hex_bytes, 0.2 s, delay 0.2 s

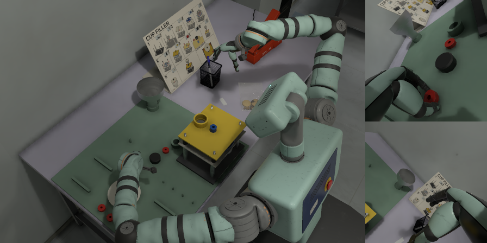R 151 898 1004, 0 100 0, -78 0 62, 81, tips 13 -10 103, 18 89 104, 3 90 105. L -190 1215 751, 0 100 0, 12 0 -99, 14, tips 13 -20 104, 13 -57 105, 5 -37 60. Base. Camera 1993, -1 78 63, 100 1 0

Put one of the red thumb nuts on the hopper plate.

80080080080080080000080080080080080080080080080090C7DC61D8037FD86AFFF80280D8017F97EE8048007FF7EC800800800
